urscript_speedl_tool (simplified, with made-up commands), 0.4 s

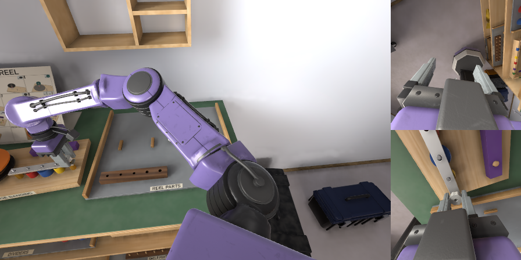R -436 513 385, 0 100 0, -3 0 100, 29. L -456 444 -188, 0 100 0, 39 0 92, 94. Base. Head -67 44. Camera 1393, 0 70 72, 100 0 0

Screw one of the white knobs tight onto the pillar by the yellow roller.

right: speedl(in_tool([0.002, -0.001, 0.000, 0.00, 0.00, 0.13]), a=5)
right: rq_move(205)
left: speedl(in_tool([0.000, 0.000, 0.000, 0.00, 0.00, 0.00]), a=5)
left: rq_move(0)
set_base([0.000, 0.000, 0.000])
set_head([0.00, 0.00])
